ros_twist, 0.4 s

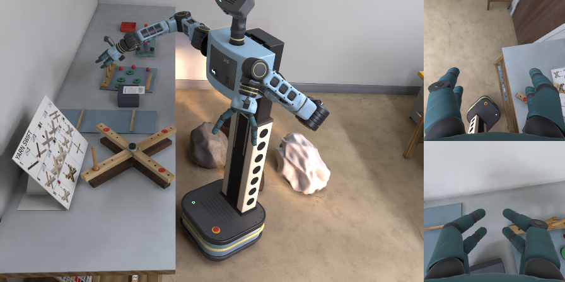R 446 -606 213, 59 -49 -64, -64 -77 0, 28, tips 19 -22 131, 19 22 131, -19 22 131, -19 -22 131. L 402 470 436, 42 24 -88, 73 -67 16, 112, tips 19 66 131, 19 -66 131, -19 -66 131, -19 66 131. Base. Camera 1076 1237 1196, -48 -63 -61, -83 56 7

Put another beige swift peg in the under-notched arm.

right_twist: {linear: {x: -0.100, y: -0.217, z: -0.019}, angular: {x: 0.00, y: 0.01, z: -0.36}}
right_gripper: {position: 0.028}
right_thumb: {thumb_x: 0.000, thumb_y: 0.000, thumb_z: 0.000}
right_index: {index_x: 0.000, index_y: 0.000, index_z: 0.000}
right_middle: {middle_x: 0.000, middle_y: 0.000, middle_z: 0.000}
right_ring: {ring_x: 0.000, ring_y: 0.000, ring_z: 0.000}
left_twist: {linear: {x: 0.001, y: -0.001, z: 0.000}, angular: {x: 0.00, y: 0.00, z: 0.00}}
left_gripper: {position: 0.112}
left_thumb: {thumb_x: 0.000, thumb_y: 0.000, thumb_z: 0.000}
left_index: {index_x: 0.000, index_y: 0.000, index_z: 0.000}
left_middle: {middle_x: 0.000, middle_y: 0.000, middle_z: 0.000}
left_ring: {ring_x: 0.000, ring_y: 0.000, ring_z: 0.000}
cmd_vel: {linear: {x: 0.000, y: 0.000}, angular: {z: 0.000}}
